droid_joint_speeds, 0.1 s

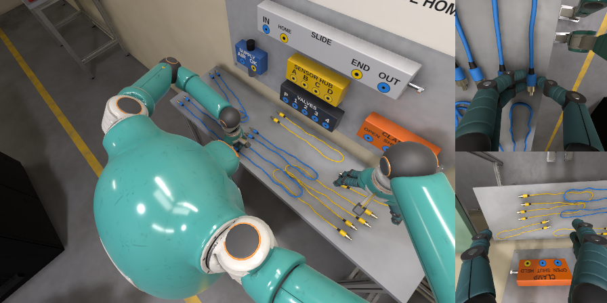R joints 99 106 -74 133 106 -84 -41, 334 -334 1060, 12 -1 -99, -1 100 -1, 126, tips 0 -75 146, 12 74 147, -12 74 147. L joints 65 51 -79 126 60 -86 92, 307 147 777, 2 7 -100, -100 -4 -3, 15, tips 0 17 145, 12 -16 147, -12 -15 147. Torso joints 474. Base. Camera 12 -297 1675, 25 44 -86, 73 -67 -13

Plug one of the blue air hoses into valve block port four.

[0.00, 0.00, 0.00, 0.00, 0.00, 0.00, 0.00, 0.00, 0.000, 0.000, 0.000, 0.000, 0.000, 0.000, 0.000, 0.000, 0.000, 0.00, 0.00, 0.00, 0.00, 0.00, 0.00, 0.00, 1.00, 0.000, 0.014, 0.005, 0.000, 0.010, 0.000, 0.000, 0.017, 0.001, 0.000, 0.000, 0.000, 0.00]
